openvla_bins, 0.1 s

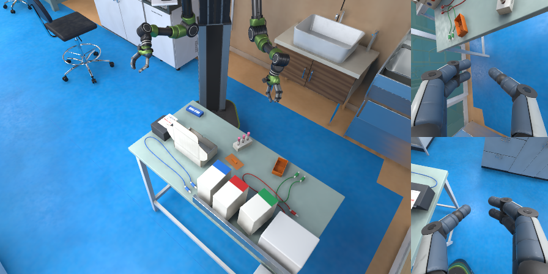R -422 -424 1737, -48 87 13, -85 -50 18, 30, tips 0 -24 145, 12 23 146, -12 23 146. L 407 -223 1677, 6 99 11, -47 -7 88, 29, tips 0 24 146, 12 -22 147, -12 -22 147. Base. Camera 2206, 0 -64 -77

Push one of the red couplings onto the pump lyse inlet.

128 128 128 128 128 128 60 128 128 128 128 128 128 128 128 128 128 128 128 128 128 128 60 128 128 128 128 128 128 128 128 128 143 141 124
